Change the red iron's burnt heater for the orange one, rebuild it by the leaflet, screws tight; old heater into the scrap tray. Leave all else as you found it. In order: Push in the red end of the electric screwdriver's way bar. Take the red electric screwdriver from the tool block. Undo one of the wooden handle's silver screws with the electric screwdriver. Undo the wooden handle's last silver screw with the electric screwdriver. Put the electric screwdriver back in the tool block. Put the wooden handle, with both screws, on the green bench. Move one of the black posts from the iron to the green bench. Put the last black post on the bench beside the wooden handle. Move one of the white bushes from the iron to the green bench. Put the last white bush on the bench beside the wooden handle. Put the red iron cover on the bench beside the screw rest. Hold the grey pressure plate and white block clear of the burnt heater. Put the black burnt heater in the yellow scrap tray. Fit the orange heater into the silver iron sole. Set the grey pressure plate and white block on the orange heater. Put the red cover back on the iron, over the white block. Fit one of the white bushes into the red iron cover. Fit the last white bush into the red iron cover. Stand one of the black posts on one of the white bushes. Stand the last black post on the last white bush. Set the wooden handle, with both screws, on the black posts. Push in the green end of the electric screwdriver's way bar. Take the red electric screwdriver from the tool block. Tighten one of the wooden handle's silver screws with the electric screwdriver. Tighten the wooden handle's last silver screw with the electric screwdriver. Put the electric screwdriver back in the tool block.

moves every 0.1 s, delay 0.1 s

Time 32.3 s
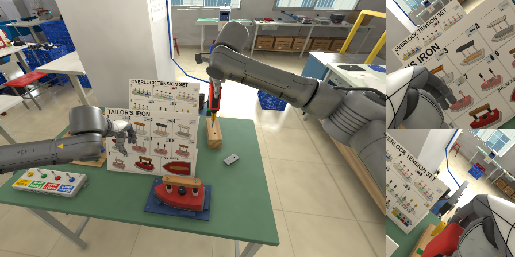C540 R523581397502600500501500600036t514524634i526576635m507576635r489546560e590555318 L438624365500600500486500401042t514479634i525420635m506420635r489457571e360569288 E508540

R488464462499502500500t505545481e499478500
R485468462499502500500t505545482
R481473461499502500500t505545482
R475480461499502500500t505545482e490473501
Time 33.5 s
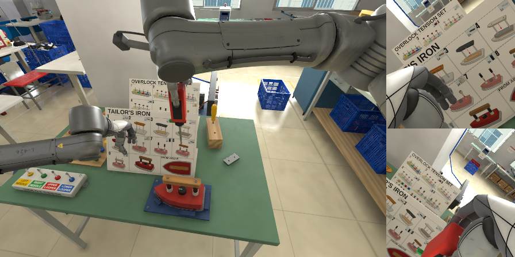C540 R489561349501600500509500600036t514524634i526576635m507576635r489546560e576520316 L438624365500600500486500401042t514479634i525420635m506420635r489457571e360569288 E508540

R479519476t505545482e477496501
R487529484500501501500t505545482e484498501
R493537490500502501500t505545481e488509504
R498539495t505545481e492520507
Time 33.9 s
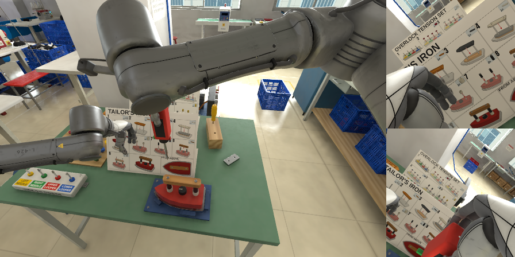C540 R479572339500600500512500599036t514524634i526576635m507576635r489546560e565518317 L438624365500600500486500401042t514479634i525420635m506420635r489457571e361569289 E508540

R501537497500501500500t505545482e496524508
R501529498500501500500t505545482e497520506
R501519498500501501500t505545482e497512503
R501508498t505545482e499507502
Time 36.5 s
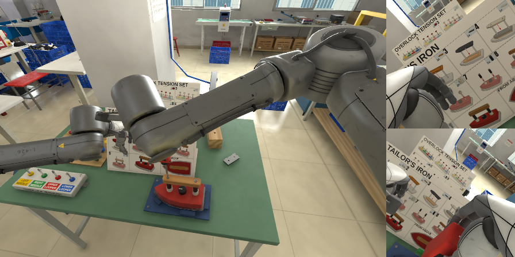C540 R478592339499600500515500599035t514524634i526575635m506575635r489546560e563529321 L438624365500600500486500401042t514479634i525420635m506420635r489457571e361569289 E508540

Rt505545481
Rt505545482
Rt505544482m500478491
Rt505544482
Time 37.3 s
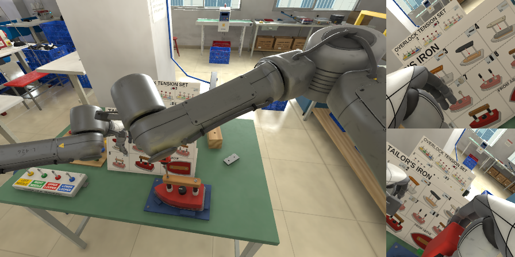C540 R478592339499600500515500599035t514524634i526575635m507576635r489546560e563529321 L438624365500600500486500401042t514479634i525420635m506420635r489457571e361569289 E508540

R501504498t505544482
R501504498t505544482
Rt505544482
Rt505544482
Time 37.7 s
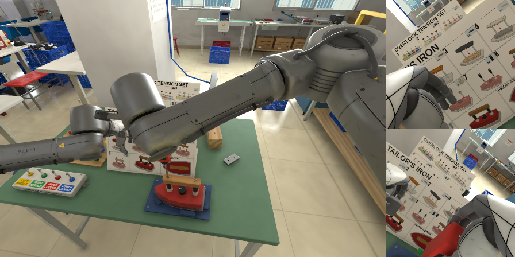C540 R478591339499600500515500599035t514524634i526575635m507576635r489546560e563528321 L438624365500600500486500401042t514479634i525420635m506420635r489457571e361569289 E508540

Rt505545482
Rt505545482
Rt505544482
Rt505544482
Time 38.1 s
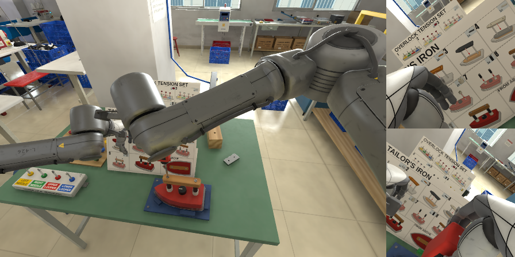C540 R478591339499600500515500599035t514524634i526575635m507576635r489546560e563528321 L438623365500600500486500401042t514479634i525420635m506420635r489457571e361569289 E508540

Rt505544482
Rt505545481
Rt505545481
Rt505544481
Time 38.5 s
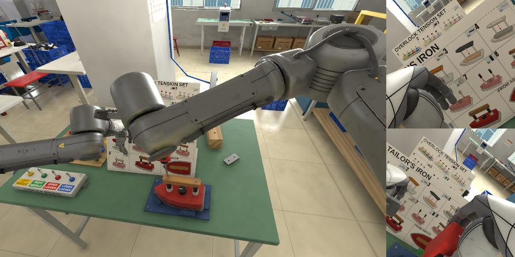C540 R478591339499600500515500599035t514524634i526575635m507576635r489546560e563528321 L438624365500600500486500401042t514479634i525420635m506420635r489457571e361569289 E508540

R502505499t505544482
Rt505544482
Rt505544482
R501504498t505544482
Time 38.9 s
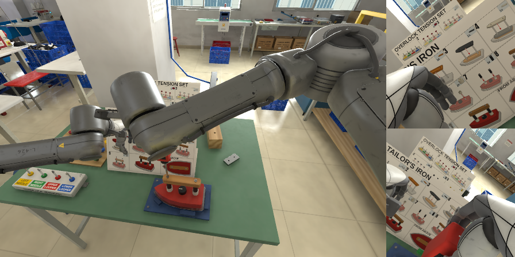C540 R478591339499600500515500599035t514524634i526575635m507576635r489546560e563528320 L438624365500600500486500401042t514479634i525420635m506420635r489457571e361569289 E508540

Rt505544482
Rt505544482
Rt505544482
Rt505544482
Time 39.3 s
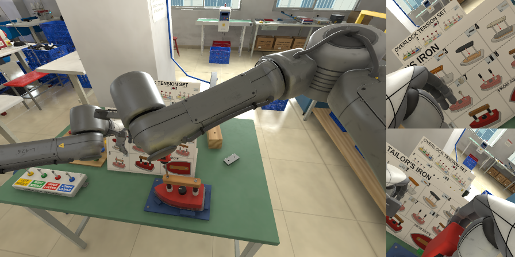C540 R478591339499600500515500599035t514524634i526575635m507576635r489546560e563528320 L438623365500600500486500401042t514479634i525420635m506420635r489457571e361569289 E508540

R502505498t505544482
Rt505544482
Rt505544481
Rt505544481
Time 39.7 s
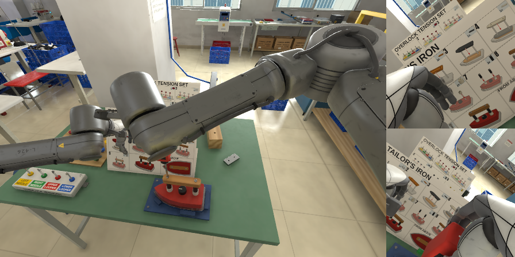C540 R478591339499600500515500599035t514524634i526575635m507576635r489546560e563528321 L438623365500600500486500401042t514479634i525420635m506420635r489457571e361569289 E508540

R501504499t505544482
Rt505544482
Rt505544482
R502504498t505544482
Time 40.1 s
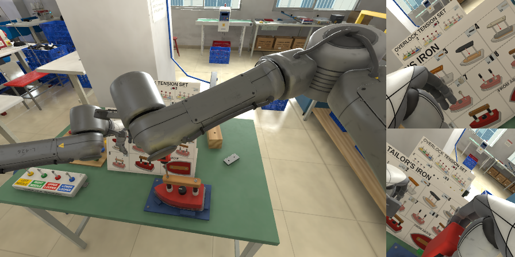C540 R478591339499600500515500599035t514524634i526575635m507576635r489546560e563528320 L438624365500600500486500401042t514479634i525420635m506420635r489457571e361569289 E508540

Rt505544482
Rt505544482
Rt505544482
Rt505544482
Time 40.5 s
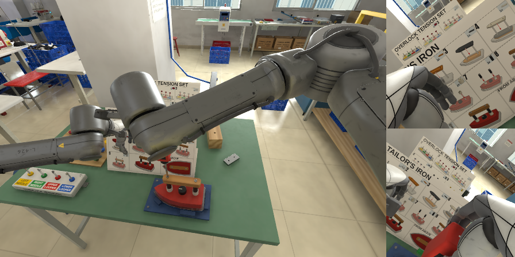C540 R478591339499600500515500599035t514524634i526575635m507576635r489546560e563528320 L438623365500600500486500401042t514479634i525420635m506420635r489457571e361569289 E508540

Rt505544482
Rt505544482
Rt505544482
Rt505544482
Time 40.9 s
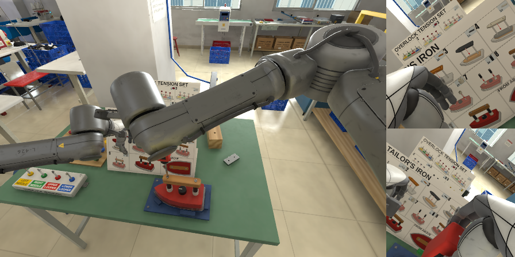C540 R478591339499600500515500599035t514524634i526575635m507576635r489546560e563528320 L438623365500600500486500401042t514479634i525420635m506420635r489457571e361569289 E508540

Rt505544482
Rt505544482
Rt506544482
Rt506544482
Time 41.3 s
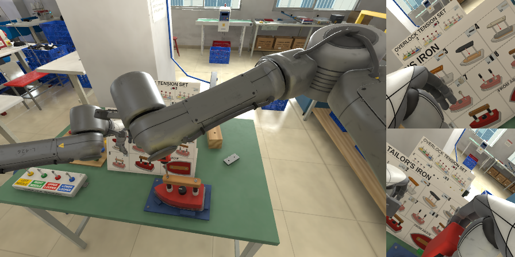C540 R478591339499600500515500599035t514524634i526575635m507576635r489546560e563528320 L438623365500600500486500401042t514479634i525420635m506420635r489457571e361569289 E508540

Rt506544482
Rt506544482
Rt506544482
Rt506544482
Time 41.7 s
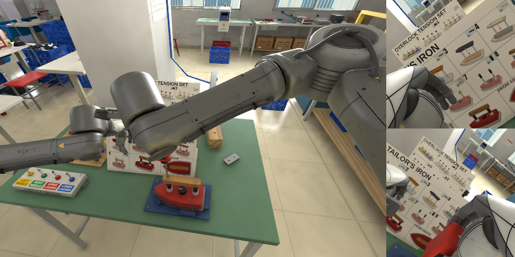C540 R478591339499600500515500599035t514524634i526575635m507576635r489546560e563528320 L438623365500600500486500401042t514479634i525420635m506420635r489457571e361569289 E508540

Rt506544482
Rt506544482
Rt506544482
Rt506544482
